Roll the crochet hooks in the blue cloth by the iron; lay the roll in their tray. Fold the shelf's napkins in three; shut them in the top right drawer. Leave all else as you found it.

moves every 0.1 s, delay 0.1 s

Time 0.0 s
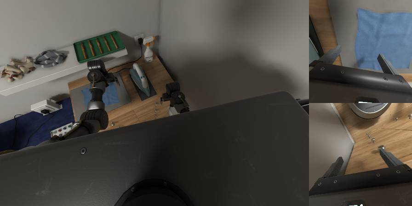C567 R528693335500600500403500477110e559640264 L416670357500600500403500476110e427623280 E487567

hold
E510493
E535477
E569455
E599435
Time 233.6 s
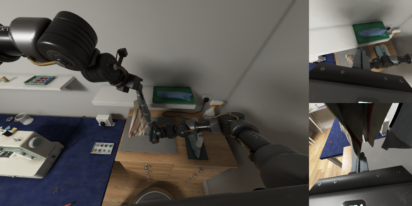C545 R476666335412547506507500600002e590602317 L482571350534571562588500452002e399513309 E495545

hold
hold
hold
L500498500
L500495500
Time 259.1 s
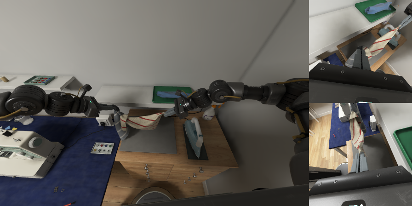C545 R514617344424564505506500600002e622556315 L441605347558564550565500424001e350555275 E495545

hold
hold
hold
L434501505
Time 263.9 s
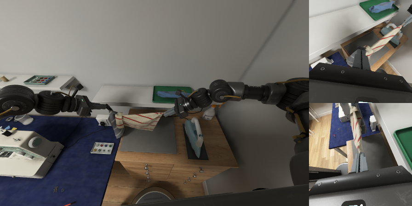C545 R514617344424565505506500600002e622556315 L431605348558564550565500424001e347554269 E495545

hold
hold
hold
hold
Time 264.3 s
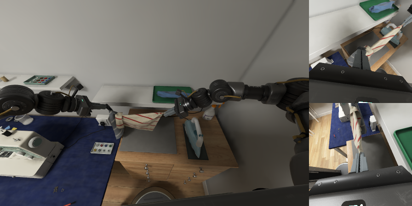C545 R514617344424564505506500600002e622556315 L431605348558564550565500424001e347554269 E495545

hold
hold
hold
hold
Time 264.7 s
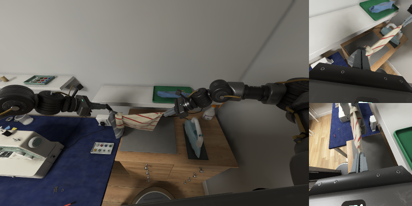C545 R514617344424564505506500600002e622556315 L431605348558564550565500424001e347554269 E495545

hold
hold
hold
hold
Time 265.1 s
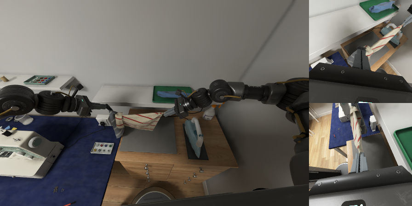C545 R514617344424565505506500600002e622556315 L431605348558564550565500424001e347554269 E495545

hold
hold
hold
hold
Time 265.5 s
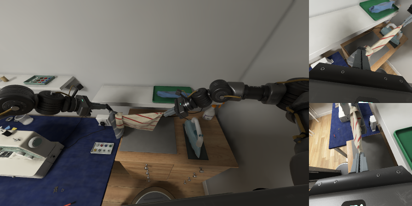C545 R514617344424564505506500600002e622556315 L431605348558564550565500424001e347554269 E495545

hold
hold
hold
hold
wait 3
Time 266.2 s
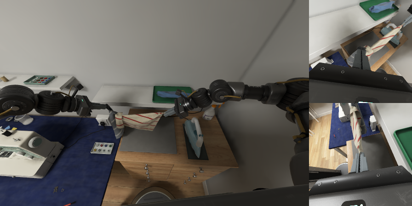C545 R514617344424564505506500600002e622556315 L431605348558564550565500424001e347554269 E495545

hold
hold
hold
hold
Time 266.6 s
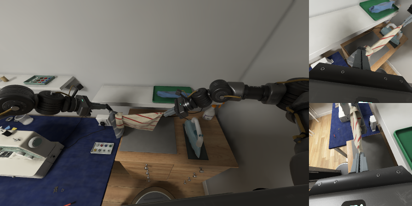C545 R514617344424564505506500600002e622556315 L431605348558564550565500424001e347554269 E495545

hold
R499494500 L503501500500500500504
R498487500 L506502499500501500500
R496481500500500499500 L509502499
R495477500 L511502499500501500500
R494474500500500499500 L512503499500502500500
